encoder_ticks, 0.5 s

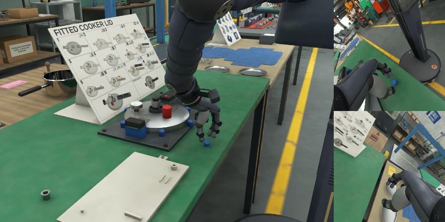R joints 86 102 -79 124 -101 62 -154, 419 -436 312, 0 0 -100, 100 0 0, 40, tips 15 19 124, 24 75 125, 6 74 125, -10 40 66, -21 39 60. L joints 70 86 -122 122 107 -36 -92, 225 288 36, 0 0 -100, 21 98 0, 28, tips 15 -25 124, 23 -68 125, 6 -68 125, -10 -40 66, -22 -39 59. Torso joints 816. Camera -139 1005 457, 53 -75 -39, -82 -58 -1
3030,3207,1150,3462,903,2749,296,40,15,19,124,24,75,125,6,74,125,-10,40,66,-21,39,60,2842,3022,660,3437,3265,1634,1005,28,15,-25,124,23,-68,125,6,-68,125,-10,-40,66,-22,-39,59,816

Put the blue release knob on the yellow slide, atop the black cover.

3030,3207,1150,3462,903,2749,296,41,15,19,124,24,75,125,6,74,125,-10,40,65,-21,39,60,2812,2986,653,3400,3285,1671,974,28,15,-25,125,23,-69,126,6,-69,125,-10,-41,66,-21,-39,59,816
